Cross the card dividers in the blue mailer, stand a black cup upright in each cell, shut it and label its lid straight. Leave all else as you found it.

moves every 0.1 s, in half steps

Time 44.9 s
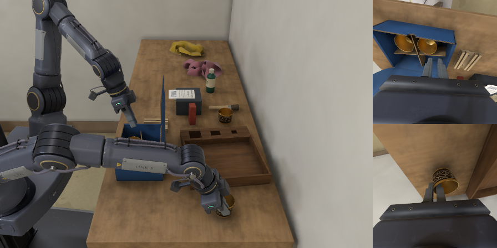C536 R535681393546588508503489599007e431616384 L460665477534594490496512599013e385577527

R466432503 L524490579500488500500
R438434503 L528488597502484500500
R416442504 L533488602502482500500
R404454506500498502500 L539490603500482498500
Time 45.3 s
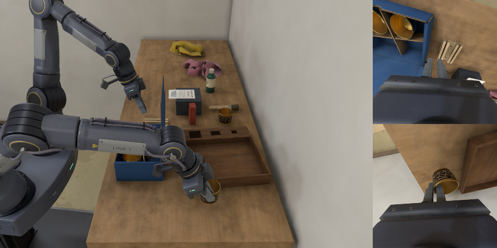C536 R521668394547588508503489599007e420601381 L467663497535594494484512598013e381577530

R398460507500496502500 L551492598500482498500
R396466509500494502500 L562492590502480500503
R394470509500494500500 L575494582502480500500
R393476514500494500500 L583496573502480500507
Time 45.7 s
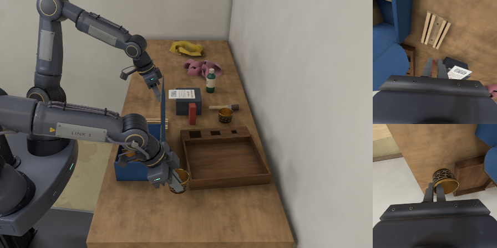C536 R501662396546588509500490599007e400587378 L480662514535594499472512595013e388578529

R394482524500494502500 L590500560502482500500
R399486539500492502500 L598502546502482500511
R420492562500492502500 L603504529502484498500
R442496585500492500500 L608506517502486498504
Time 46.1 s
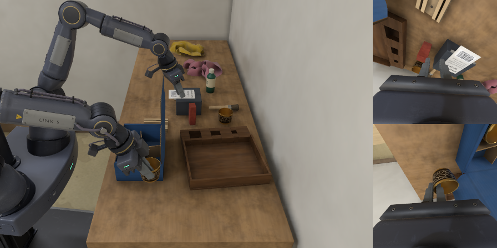C536 R480659408545588512494490599007e384580378 L504663525535594505459511590028e406583525

R464502602500492500500 L611510510502486498500
R482502610500492500500 L610516506502484498503
R494504610500494502500e539504531 L605524501500484498500
R499504603502496500500 L597528498500488498500
